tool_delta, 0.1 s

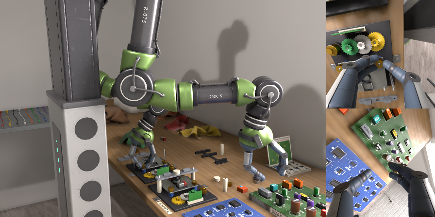R 295 382 844, 41 91 -1, 91 -41 -9, 37, tips 0 -28 145, 12 27 146, -12 26 146. L -87 489 1178, 0 100 0, -97 0 -23, 9, tips 0 13 145, 12 -12 146, -12 -13 146. Base. Camera 1330, 0 22 98, 100 2 0

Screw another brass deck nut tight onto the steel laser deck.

R500500500500500500499t500500500i500500500m500501500 L500500500500500496491t500497499i500502499m500502500 B500500500
